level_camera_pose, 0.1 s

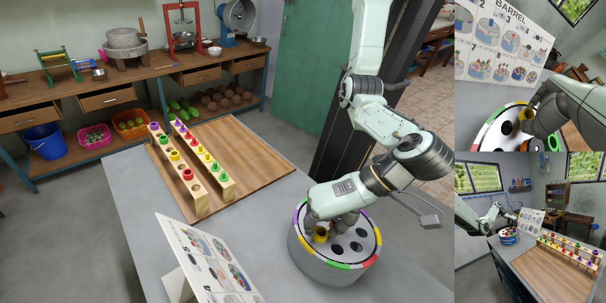R 222 500 289, 2 100 1, -100 1 6, 16, tips 21 31 149, 21 79 150, 8 54 76, -14 52 67. Camera 648, 0 65 76, 100 0 0
R555625322502600501400501506016t500500500i500500500m500500500r500500500

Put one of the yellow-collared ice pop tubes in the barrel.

R555626323502600501400501506001t501510498i501491498
